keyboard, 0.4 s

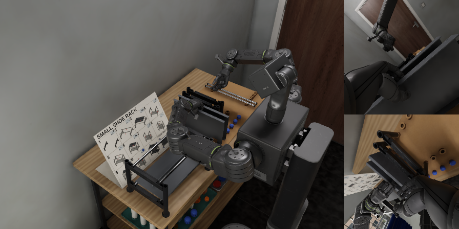R 220 1132 1485, -58 -4 -81, -2 100 -3, 19, tips 12 23 104, 20 55 106, 5 55 105, -8 34 56, -18 33 50. L 142 1245 1404, 20 94 28, -54 34 -77, 26, tips 13 -20 105, 20 -58 105, 5 -59 105, -8 -34 56, -18 -33 50. Base. Camera 1407, 0 67 74, 100 0 0

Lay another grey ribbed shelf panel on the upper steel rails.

R> x1 L> f1 x4 thumb 1 -7 -1 index -1 5 0 middle -1 6 1
